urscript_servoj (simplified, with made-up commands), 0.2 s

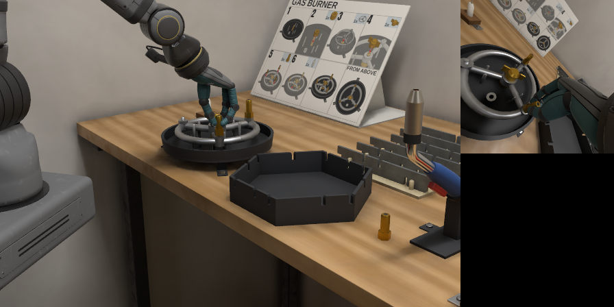R joints 92 0 49 130 5 13 -6, 361 -261 944, 0 1 -100, 74 -67 0, 4, tips 13 33 104, 18 51 106, 3 47 105. Torso joints 523. Base. Camera -659 -649 1255, 89 32 -33, 33 -94 -2
servoj([1.6067, -0.0076, 0.8491, 2.2726, 0.0918, 0.2327, -0.1012])
rq_move(243)
set_thumb([0.013, 0.033, 0.104])
set_index([0.018, 0.051, 0.106])
set_middle([0.003, 0.047, 0.105])
set_torso([0.523])
set_base([0.000, 0.000, 0.0000])

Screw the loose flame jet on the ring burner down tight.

servoj([1.6045, -0.0089, 0.9265, 2.2741, -0.5644, 0.2920, 0.7741])
rq_move(255)
set_thumb([0.016, 0.046, 0.099])
set_index([0.017, 0.038, 0.101])
set_middle([0.003, 0.043, 0.103])
